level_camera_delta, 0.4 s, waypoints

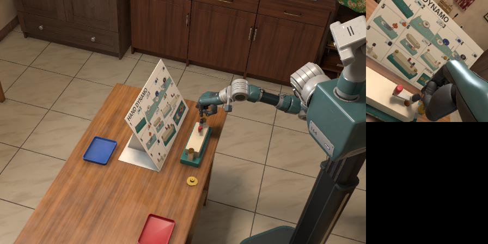R 163 1326 1395, -17 98 6, -94 -18 29, 0, tips 25 46 83, 17 51 126, 6 44 79, -10 40 69, -24 38 63. Base. Camera 1481, 4 70 71, 100 -6 0

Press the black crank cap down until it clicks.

R505513505t497498497i501497499m500500496r500500497l502501497 B500500500
